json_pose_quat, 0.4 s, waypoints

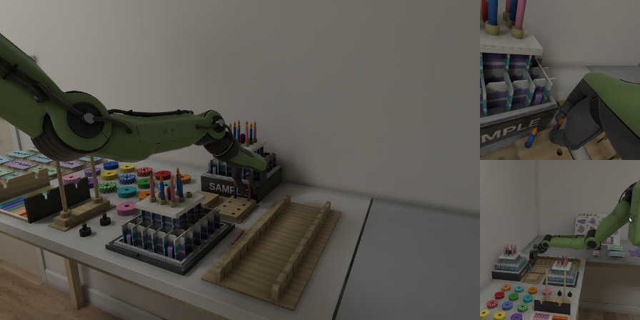R 642 -441 43, 21 8 -97, 64 -77 8, 5, tips 15 32 124, 15 62 126, 6 43 74, -10 41 66. Base. Camera -100 -729 367, 88 37 -29, 39 -92 0
{"arm": {"position": [0.642, -0.441, 0.043], "rotation": [0.001, 0.933, 0.341, 0.113], "gripper": 0.005, "thumb": [0.015, 0.032, 0.124], "index": [0.015, 0.062, 0.126], "middle": [0.006, 0.043, 0.074], "ring": [-0.010, 0.041, 0.066]}, "base": [0.000, 0.000, 0.000]}

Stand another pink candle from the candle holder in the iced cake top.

{"arm": {"rotation": [0.002, 0.934, 0.340, 0.112], "gripper": 0.000, "thumb": [0.015, 0.038, 0.124], "index": [0.016, 0.051, 0.125]}}
